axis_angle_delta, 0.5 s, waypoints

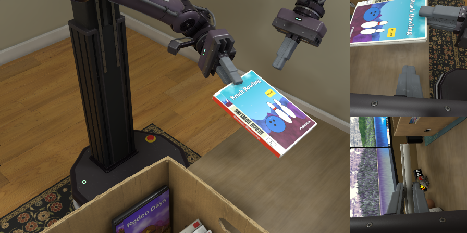R 561 -107 293, 90 -34 -26, -28 0 -96, 13. L 589 21 298, 0 -67 -74, -100 0 0, 0. Camera 1002 -741 828, -54 55 -64, 71 70 0

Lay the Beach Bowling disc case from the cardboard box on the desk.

right position: -0.1 -0.1 -12.6; rotation: -0.52 -0.85 -0.02 0.2; gripper: 0.0
left position: 0.0 0.0 -12.6
